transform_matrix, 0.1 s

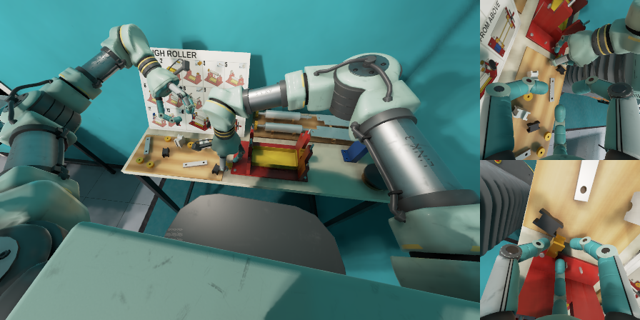R 410 116 26, 0 0 -100, 100 -5 0, 38, tips 0 -27 147, 23 13 147, -23 13 147. L 470 253 165, -35 -64 -68, -33 -60 73, 41, tips 0 28 133, 24 -14 133, -24 -14 133. Base. Camera 97 16 511, 56 10 -83, 18 -98 0
right matrix: 0.051 0.999 0.002 0.410 0.999 -0.051 0.000 0.116 0.000 0.002 -1.000 0.026; gripper: 0.038; thumb: 0.000 -0.027 0.147; index: 0.023 0.013 0.147; middle: -0.023 0.013 0.147
left matrix: 0.877 -0.328 -0.352 0.470 -0.481 -0.596 -0.643 0.253 0.001 0.733 -0.680 0.165; gripper: 0.041; thumb: 0.000 0.028 0.133; index: 0.024 -0.014 0.133; middle: -0.024 -0.014 0.133
base: 0.000 0.000 0.000

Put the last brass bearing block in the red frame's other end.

right matrix: 0.051 0.999 0.002 0.409 0.999 -0.051 -0.001 0.116 0.000 0.002 -1.000 0.025; gripper: 0.029; thumb: 0.000 -0.022 0.147; index: 0.019 0.011 0.147; middle: -0.019 0.011 0.147
left middle: -0.024 -0.015 0.133
